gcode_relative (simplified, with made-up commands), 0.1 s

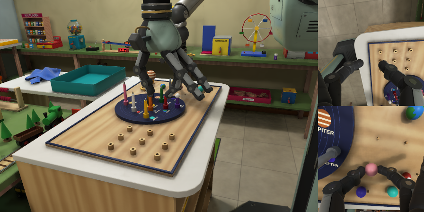R 464 -239 59, 0 -4 -100, 8 -100 4, 20, tips 0 -19 145, 23 95 135, 0 18 146, -23 94 136. L 407 360 252, 0 0 -100, 96 -28 0, 27, tips 0 23 145, 23 -103 129, 0 -22 146, -23 -103 129. Base. Camera 276 857 435, 24 -89 -40, -97 -25 -3

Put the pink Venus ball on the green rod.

T1 G91 G1 X2.4 Y5.8 Z19.0 A0.0 B0.0 C-1.3 S4.7
T1 M100 (index) 0.0 -1.4 0.3
T1 M100 (ring) 0.0 -1.7 0.5
T2 G91 G1 X-0.3 Y0.1 Z0.1 A0.0 B0.0 C0.0 S28.1
